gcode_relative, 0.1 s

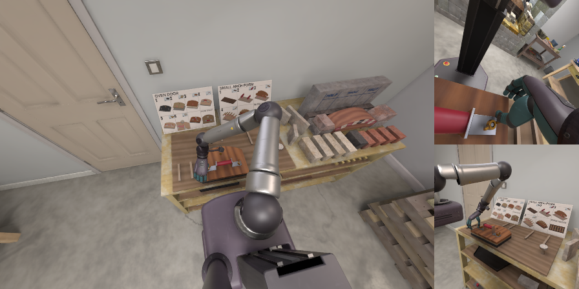R 352 143 859, 0 0 -100, -95 30 0, 40, tips 20 20 124, 21 75 126, 4 76 126, -13 76 122, -28 78 109. Base. Camera 12 139 1682, 55 -11 -83, -20 -98 0

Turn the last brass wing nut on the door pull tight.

G91 G1 X9.0 Y-3.6 Z-0.1 A0.0 B0.2 C-1.1 S38.5
M100 (thumb) -1.6 0.5 0.0
